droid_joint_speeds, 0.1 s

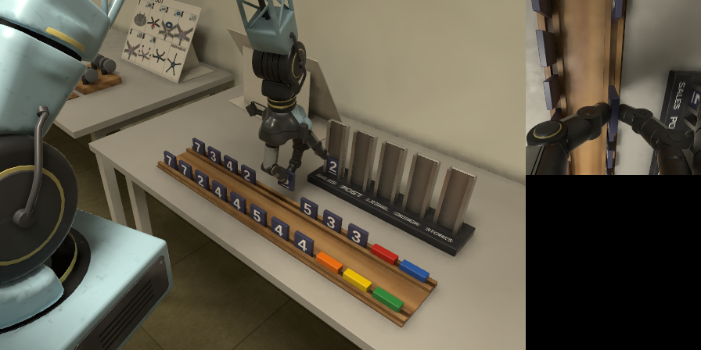R joints 5 40 -1 116 -2 17 15, 670 -63 111, 12 -3 -99, 94 -32 12, 2, tips 0 -13 175, 30 108 170, 0 12 178, -30 106 171. Torso joints 547. Camera -118 -383 678, 74 36 -56, 43 -90 0

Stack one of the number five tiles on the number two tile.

[0.07, -0.28, 0.03, -0.13, 0.01, 0.42, -0.06, 1.00, 0.000, 0.000, 0.000, 0.000, -0.015, -0.004, 0.000, 0.000, 0.000, 0.000, 0.000, 0.000, -0.001]
